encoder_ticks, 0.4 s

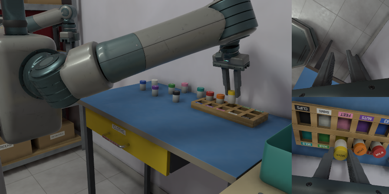R joints 119 41 -121 85 101 -67 40, 747 -320 862, 31 -1 -95, -1 100 -1, 33. L joints 119 77 -94 123 109 -106 -2, 422 432 907, 0 0 -100, 77 64 0, 30. Torso joints 486. Base. Camera -170 -836 1155, 63 72 -30, 75 -66 1
3398,2510,670,3020,3192,1285,2504,33,3403,2925,978,3446,3288,838,2026,30,486,0,0,2048

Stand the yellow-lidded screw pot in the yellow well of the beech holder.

3394,2512,670,3023,3187,1290,2506,29,3403,2926,978,3446,3288,838,2026,30,486,0,0,2048
